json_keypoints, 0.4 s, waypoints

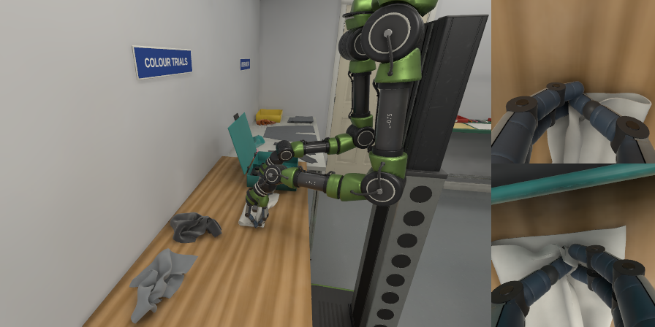R 408 -160 881, 0 0 -100, -100 6 0, 0, tips 0 -9 144, 12 4 147, -12 3 147. L 416 102 880, 0 0 -100, 100 -3 0, 0, tips 0 5 145, 12 2 145, -12 -7 148. Base. Camera 276 944 1494, 20 -90 -38, -98 -21 0
{"right": {"points": [408.1, -159.7, 1000.7, 418.4, -160.1, 880.8, 398.5, -158.9, 880.7], "thumb": [0.0, -8.8, 144.5], "index": [11.5, 3.7, 146.9], "middle": [-11.5, 3.3, 146.7]}, "left": {"points": [416.4, 102.6, 999.7, 426.5, 102.0, 879.7, 406.5, 102.5, 879.7], "thumb": [0.0, 4.6, 145.3], "index": [11.5, 1.6, 145.0], "middle": [-11.5, -7.1, 147.8]}, "base": [0.0, 0.0, 0.000]}

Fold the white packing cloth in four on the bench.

{"right": {"points": [406.4, -159.8, 1000.7, 416.5, -160.6, 880.7, 396.5, -159.2, 880.7], "thumb": [0.0, -1.3, 139.5], "index": [11.5, -0.8, 142.4], "middle": [-11.5, -0.7, 142.1]}, "left": {"points": [414.4, 102.2, 997.7, 424.5, 101.6, 877.7, 404.5, 102.1, 877.7], "thumb": [0.0, -2.9, 138.8], "index": [11.5, 1.6, 142.5], "middle": [-11.5, 1.9, 142.3]}, "base": [-0.1, 0.2, 0.000]}
